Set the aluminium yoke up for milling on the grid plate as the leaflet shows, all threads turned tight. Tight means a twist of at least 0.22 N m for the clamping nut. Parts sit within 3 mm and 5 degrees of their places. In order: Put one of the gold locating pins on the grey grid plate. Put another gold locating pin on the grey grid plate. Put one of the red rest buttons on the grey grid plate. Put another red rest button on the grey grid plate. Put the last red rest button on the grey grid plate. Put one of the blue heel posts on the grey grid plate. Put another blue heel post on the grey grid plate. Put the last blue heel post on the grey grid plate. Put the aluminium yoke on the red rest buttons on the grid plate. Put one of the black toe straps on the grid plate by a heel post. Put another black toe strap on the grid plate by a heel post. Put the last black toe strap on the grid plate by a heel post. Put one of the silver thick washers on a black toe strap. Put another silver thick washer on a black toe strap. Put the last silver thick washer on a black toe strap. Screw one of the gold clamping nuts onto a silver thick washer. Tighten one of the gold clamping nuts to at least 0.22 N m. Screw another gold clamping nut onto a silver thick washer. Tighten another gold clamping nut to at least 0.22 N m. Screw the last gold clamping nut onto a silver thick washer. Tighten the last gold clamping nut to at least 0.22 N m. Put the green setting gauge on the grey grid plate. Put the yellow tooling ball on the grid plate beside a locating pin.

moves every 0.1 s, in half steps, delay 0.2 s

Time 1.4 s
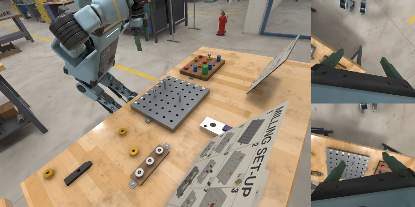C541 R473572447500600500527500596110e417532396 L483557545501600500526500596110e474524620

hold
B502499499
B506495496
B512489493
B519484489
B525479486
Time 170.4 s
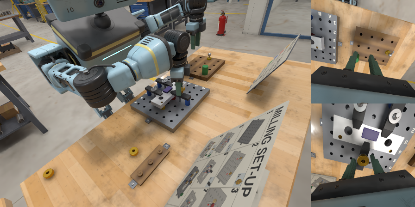C541 R509605387500600500514500599042e445558345 L539587456500600500567500575034e540553531

R500500500
hold
R500500500500508500500
R500500500502548500500
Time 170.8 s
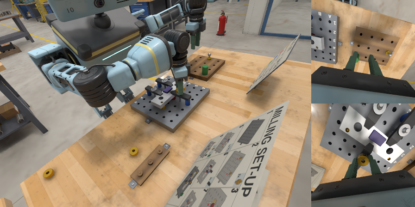C541 R509605387500600500491500600032e445558345 L539587456500600500567500575034e540553531

R500500500502592500500
R500500500502610500500
R500502500502614500500
R500502500502614500500
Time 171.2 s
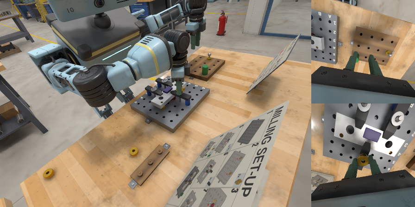C541 R509605387500600500527500596032e445558345 L539587456500600500567500575034e540553531

R500502500502614498500
R500502500502614498500
R500502500502614498500
R500502500502614498500e500490500
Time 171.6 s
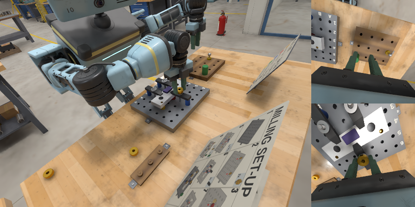C541 R509605387500600500591500541032e445557346 L539587456500600500567500575034e540553531

R500502500502614500500
R500502500500614500500
R500502500500614500500
R500502500500614500500
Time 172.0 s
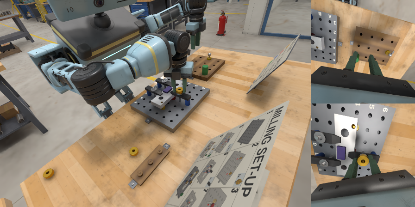C541 R509606387500600500590500457032e445555345 L539587456500600500567500575034e540553531

R500502500500616500500
R500502500502614500500
R500502500502612500500
R500502500502614500500
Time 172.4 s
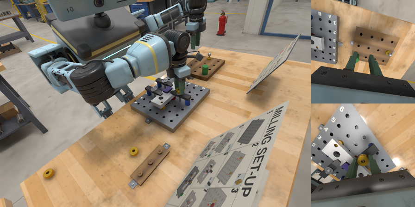C541 R509606387500600500524500403032e445554346 L539587456500600500567500575034e540553531

R500502500502614500500
R500502500502616500500
R500502500502614500500e498486500
R500502500502614498500
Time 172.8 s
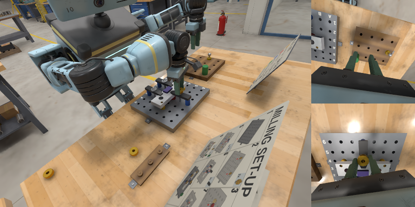C541 R509606387500600500442500419032e445553346 L539587456500600500567500575034e540553531

R500502500500614498500
R500502500500616500500
R500502500500606500500
R500502500500566500500
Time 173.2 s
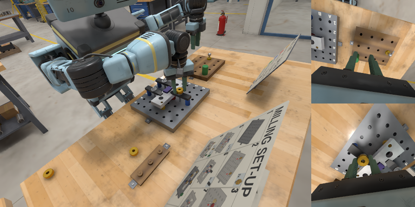C541 R509606387500600500400500492032e444550346 L539587456500600500567500575034e540553531

hold
hold
hold
R500502500500500500510
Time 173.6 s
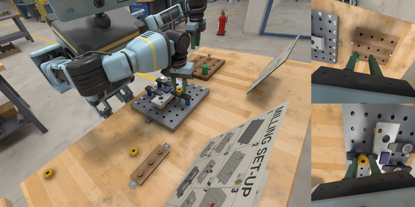C541 R509606387500600500409500542032e444549346 L539587456500600500567500575034e540553531

hold
hold
hold
R500498500500474500500
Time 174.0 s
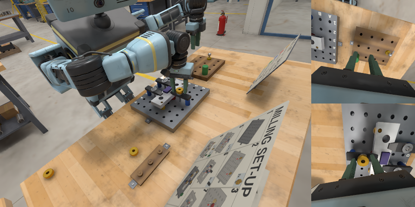C541 R509606387500600500410500543042e444549346 L539587456500600500567500575034e540553531

R500498500500428500500
R500500498500398500500
R500500500500390498500
R500500500500390498500
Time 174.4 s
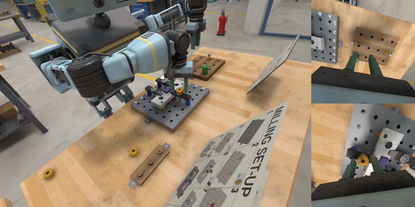C541 R509606387500600500400500508042e444550346 L539587456500600500567500575034e540553531

R500500500500388500500
R500500500498388500500
R500500500498390500500
R500500500500390500500e500500500
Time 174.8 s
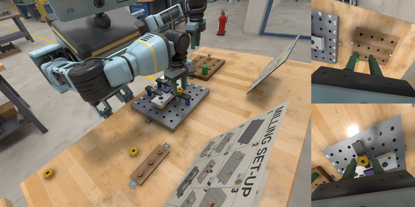C541 R509606387500600500428500431042e444553345 L539587456500600500567500575034e540553531

R500500500500388500500
R500500500500388500500
R500500502500388500500
R502500500498390498500
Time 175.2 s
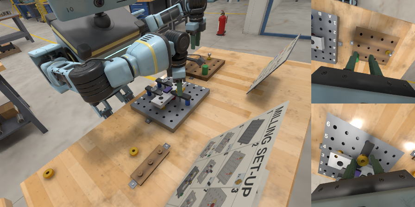C541 R509606387500600500505500400042e445553345 L539587456500600500567500575034e540553531

R500500500498388498500
R500500500500390500500
R500500500500388502500
R500500500498388500500
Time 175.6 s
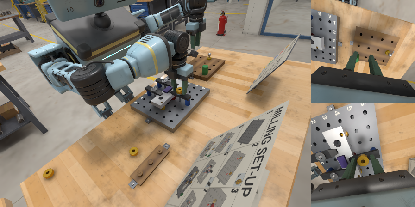C541 R509606387501600500578499438042e445555345 L539587456500600500567500575034e540553531

R500500500500388500500
R500500500500390500500
R500500500500390500500
R500500500498390500500
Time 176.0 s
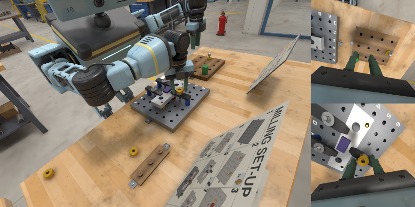C541 R509606387500600500598500518042e445557345 L539587456500600500567500575034e540553531

R500500500498388500500
R500500500500390500500
R500500500500390500500e500498500
R500500500500406500500
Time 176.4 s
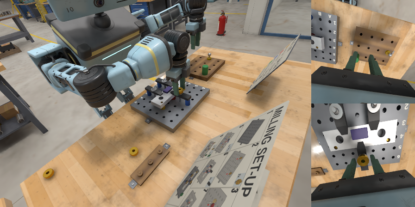C541 R509606387500600500552500586042e445558345 L539587456500600500567500575034e540553531

R500500500500436500500
R500500500500466500479
hold
R500500500500498500500
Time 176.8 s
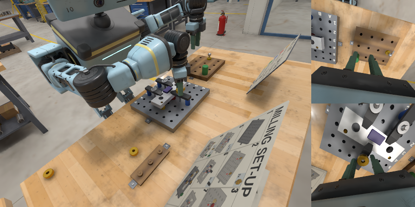C541 R509606387500600500494500600041e445558345 L539587456500600500567500575034e540553531

hold
R500500500500526500500
R500500500500570500500
R500500500500600500500
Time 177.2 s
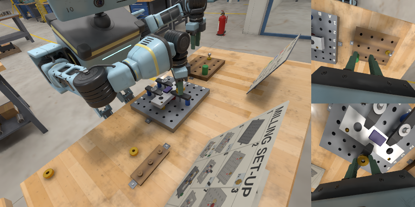C541 R509606387500600500494500600032e445558345 L539587456500600500567500575034e540553531

R500500500500608500500
R500500500500610500500
R500500500502612500500
R500500500502612500500
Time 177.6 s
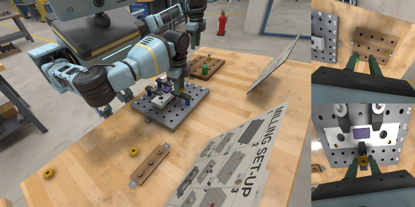C541 R509606387500600500563500578032e445558345 L539587456500600500567500575034e540553531

R500500500502612500500e500492500
R500500500502610500500
R500500500502610500500
R500500500500610500500
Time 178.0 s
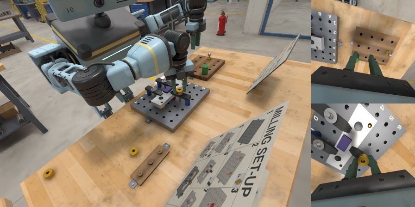C541 R509606387500600500600500504032e445557345 L539587456500600500567500575034e540553531

R500500500500612500500
R500500500502612500500
R500502500502610500500
R500502500502610500500
